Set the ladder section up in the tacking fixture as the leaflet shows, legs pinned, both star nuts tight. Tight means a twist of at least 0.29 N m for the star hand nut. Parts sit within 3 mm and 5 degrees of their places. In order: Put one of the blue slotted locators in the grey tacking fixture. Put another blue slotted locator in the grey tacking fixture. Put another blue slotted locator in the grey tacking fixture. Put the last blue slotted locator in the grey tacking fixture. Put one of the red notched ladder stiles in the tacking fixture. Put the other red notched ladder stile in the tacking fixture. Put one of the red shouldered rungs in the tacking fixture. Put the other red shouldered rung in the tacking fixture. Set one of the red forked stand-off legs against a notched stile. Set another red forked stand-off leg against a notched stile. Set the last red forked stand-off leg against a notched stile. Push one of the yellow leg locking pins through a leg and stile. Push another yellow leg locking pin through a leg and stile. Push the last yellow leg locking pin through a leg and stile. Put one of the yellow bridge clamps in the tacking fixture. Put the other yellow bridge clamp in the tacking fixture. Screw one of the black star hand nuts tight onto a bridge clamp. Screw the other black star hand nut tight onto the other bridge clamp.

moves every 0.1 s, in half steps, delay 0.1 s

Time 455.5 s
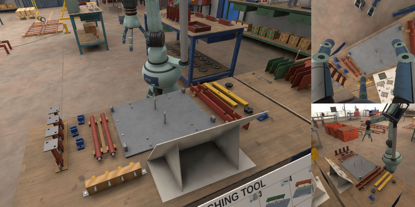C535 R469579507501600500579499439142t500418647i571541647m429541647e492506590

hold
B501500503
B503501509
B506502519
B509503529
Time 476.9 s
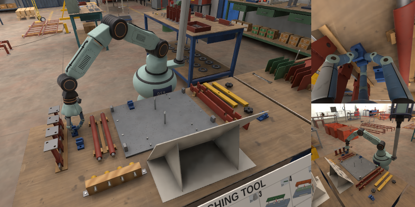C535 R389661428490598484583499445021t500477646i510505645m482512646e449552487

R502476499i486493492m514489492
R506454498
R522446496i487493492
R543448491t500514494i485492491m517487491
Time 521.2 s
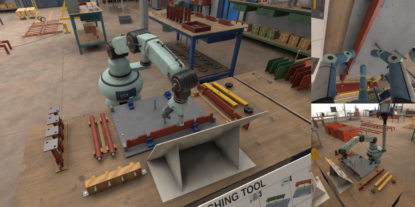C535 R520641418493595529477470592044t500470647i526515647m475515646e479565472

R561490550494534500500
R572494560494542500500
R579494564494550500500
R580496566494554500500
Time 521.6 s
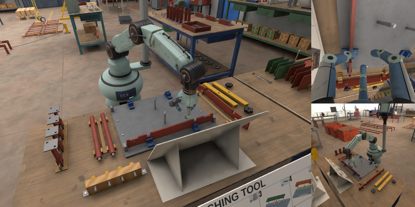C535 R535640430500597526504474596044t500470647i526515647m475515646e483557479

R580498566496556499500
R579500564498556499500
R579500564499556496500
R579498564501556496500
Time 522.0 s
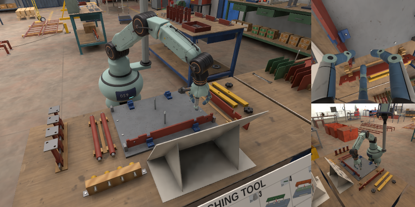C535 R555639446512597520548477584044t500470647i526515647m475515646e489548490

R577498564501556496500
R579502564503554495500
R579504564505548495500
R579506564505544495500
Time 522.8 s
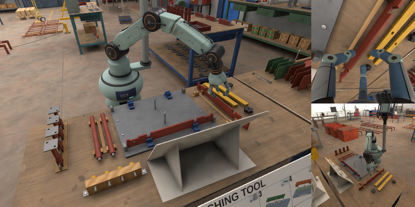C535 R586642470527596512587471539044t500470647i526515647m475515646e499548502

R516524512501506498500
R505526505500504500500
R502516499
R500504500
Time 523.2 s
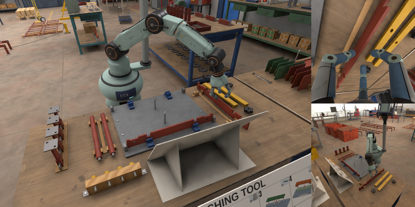C535 R590647473528595511589469534044t500470647i526515647m475515646e502551503

hold
hold
R498516501502500499500
R498532501
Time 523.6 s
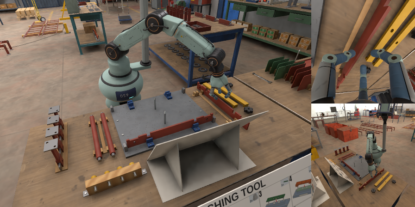C535 R590648473529595511589469535044t500470647i526515647m475515646e502551503

R498540501
R501542502
R501538502
R500530500
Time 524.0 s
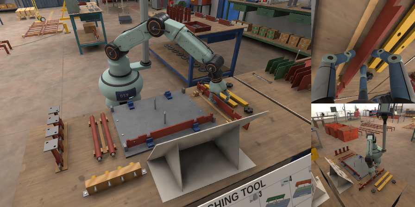C535 R589657473529595512589469534044t500470647i526515647m475515646e504554502

hold
R500504500
R500500500
hold
Rt500510500i491495500m508495501
Rt500513500i490494498m509494499
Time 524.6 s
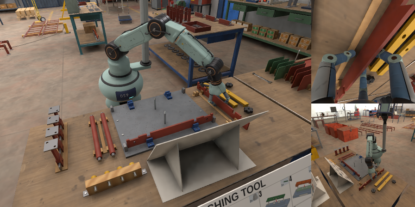C535 R589660473529595512589469534044t500470647i526515647m475515646e505556501

Rt500521493i485492494m514491494
Rt500526485i486492493m514491493
Rt500525483i486492492m514492492
Rt500523482i488491492m513491492
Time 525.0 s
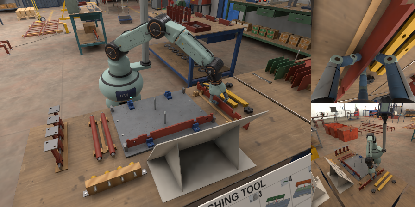C535 R589660473529595512589469534014t500489642i513509643m486509643e505556501

Rt500522481i490489492m511489492
Rt500522481i492488493m508489493
Rt500521482i493488494m506489494
Rt500520483i494487494
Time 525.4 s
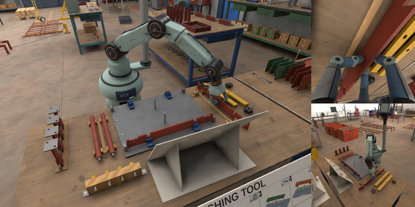C535 R589660473529595512589469534008t500493638i510511642m490511642e505557501

Rm505488494
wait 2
R500488500
R500478500
R500464500
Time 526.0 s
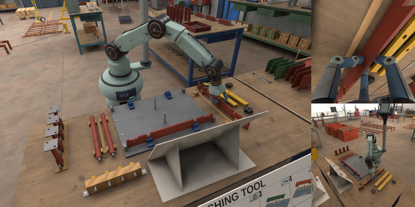C535 R589660473528595512589469534008t500493638i510511643m490511643e505556501

R500450500
R494434500499496498500
R486434502499492498500
R472442503500488500500
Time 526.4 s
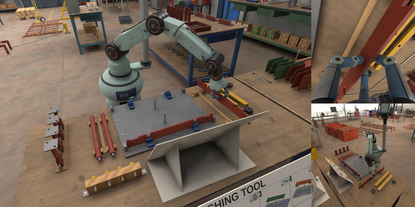C535 R589650473529595512588469536008t500494637i510511643m490511643e502552502

R456454505500484500500
R442462507500480500500
R432470510502476499500
R430478510502472499500
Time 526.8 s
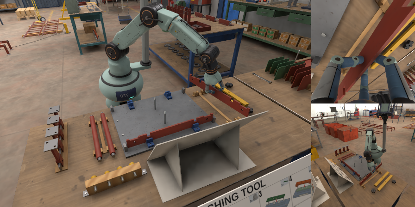C535 R577642475527595517581468549008t500494637i510511643m490511643e493540504

R428482509501470502500
R428486511501468502500
R426490511500468500500
R428492511500468500500
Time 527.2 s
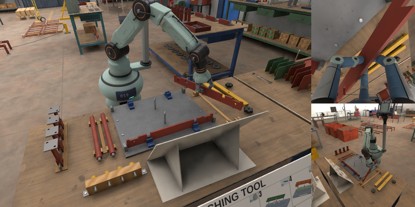C535 R563640477523595522569468565008t500494637i510511643m490511643e488535504

R432492508501466502500
R434492509501466502500
R434492509500468500500
R436492509500468500500
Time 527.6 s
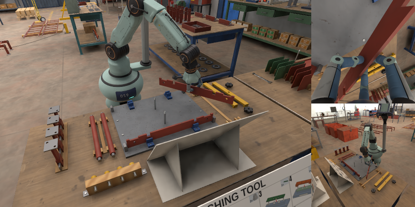C535 R546640480517595527548468582008t500494637i510511643m490511643e479528505

R438492508501466502500
R438494508501466502500
R436494509500468500500
R436492509500468500500
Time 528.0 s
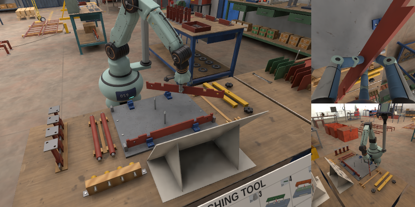C535 R534640482510595530529469590008t500494637i510511643m490511643e476526505

R434492509500468500500
R434492509501468502500
R432492510499466502500
R430494510498466501500
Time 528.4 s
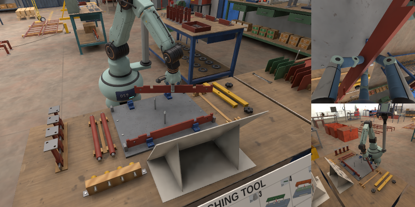C535 R519640484503595531506469595008t500494637i510511643m490511643e470522507

R428494511500468500500
R423496512501468502500
R423498512501470502500
R426500511501474502500
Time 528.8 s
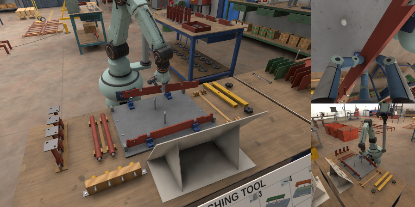C535 R503641487495595530482469593008t500494637i510511643m490511643e464518510

R434502509501478502500
R446508508500482500500
R458510507500486500500
R476510504
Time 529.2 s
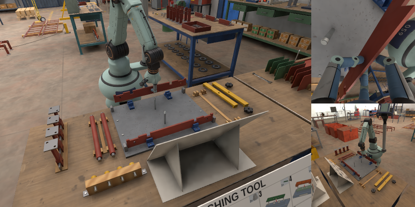C535 R489644489491595529467469589008t500494637i510511643m490511643e459516512

R492508500501498502500
R499504498
R500500500
R500496500
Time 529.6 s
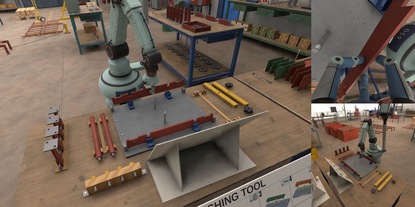C535 R487647489490595529466469589008t500494637i510511643m490511643e460517510

hold
hold
hold
R499494498
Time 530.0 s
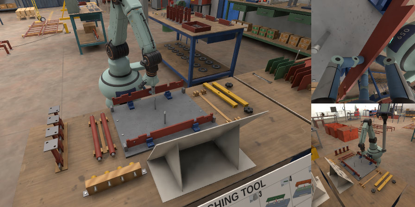C535 R487647489489595529466469589008t500494637i510511643m490511643e460517510

R497498497501500502500
R497500495
R497500497501500502500
R499500498
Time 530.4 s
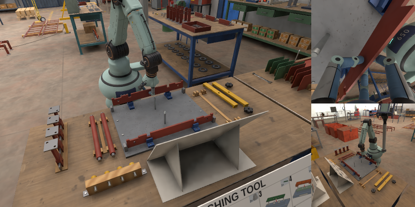C535 R487648488488595529466468589008t500494637i510511643m490511643e461518509

R499502498
R500502500
R501502502
R502502499
